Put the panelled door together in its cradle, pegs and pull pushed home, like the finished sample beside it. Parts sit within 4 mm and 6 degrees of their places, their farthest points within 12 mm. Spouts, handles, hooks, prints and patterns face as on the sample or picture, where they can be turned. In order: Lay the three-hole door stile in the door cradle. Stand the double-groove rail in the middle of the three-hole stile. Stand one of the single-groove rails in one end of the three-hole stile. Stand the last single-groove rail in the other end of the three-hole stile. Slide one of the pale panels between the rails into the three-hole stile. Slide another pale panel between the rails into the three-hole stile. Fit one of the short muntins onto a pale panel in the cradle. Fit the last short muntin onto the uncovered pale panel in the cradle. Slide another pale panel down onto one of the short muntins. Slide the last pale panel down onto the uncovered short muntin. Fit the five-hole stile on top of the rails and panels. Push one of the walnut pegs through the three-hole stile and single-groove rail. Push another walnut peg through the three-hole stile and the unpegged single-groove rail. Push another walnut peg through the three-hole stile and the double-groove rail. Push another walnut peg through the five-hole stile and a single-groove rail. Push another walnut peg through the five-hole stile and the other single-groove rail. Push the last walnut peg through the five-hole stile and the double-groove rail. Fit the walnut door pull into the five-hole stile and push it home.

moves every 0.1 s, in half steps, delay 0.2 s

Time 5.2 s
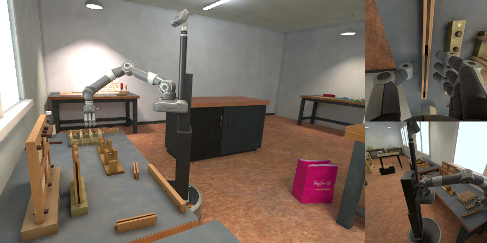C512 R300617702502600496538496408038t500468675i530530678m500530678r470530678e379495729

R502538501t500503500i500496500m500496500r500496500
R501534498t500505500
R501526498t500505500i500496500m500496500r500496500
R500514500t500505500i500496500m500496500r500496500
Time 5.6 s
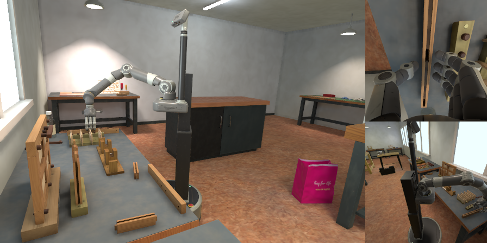C512 R301626702502600496539496408034t500471676i530527678m500527678r470527678e377499729

Rt500505500i500496500m500496500r500496500
Rt500505500i500496500m500496500r500496500
R502500501t500505500i500496500m500496500r500496500
Rt500505500i500496500m500496500r500496500
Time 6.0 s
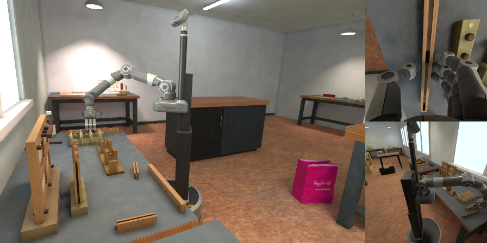C512 R301628702502600496539496408024t500476676i530523678m500523678r470523678e376502729

R500500500t500501500i500499500m500499500r500499500
Rt500509496i500496498m500496498r500496498
Rt500517493i500492497m500492497r500492497
Rt500521490i500490496m500490496r500490496
Rt500520492
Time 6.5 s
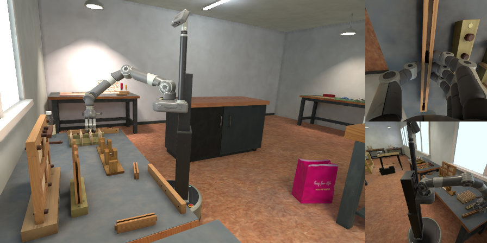C512 R301628702502600496539496408019t500479676i530521678m500521678r470521678e376501729

Ri500489497m500489497r500489497
R500496500t500519492
R500484500
R500468500
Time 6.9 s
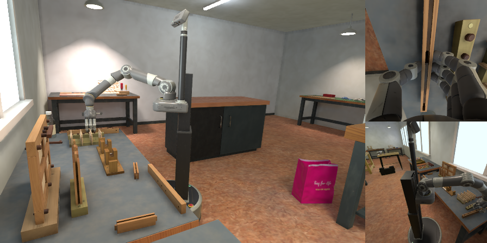C512 R301628702502600496539496408018t500480675i530521678m500521678r470521678e376501729

R500452500
R504444497
R507440490498504499500
R519442478499508497500
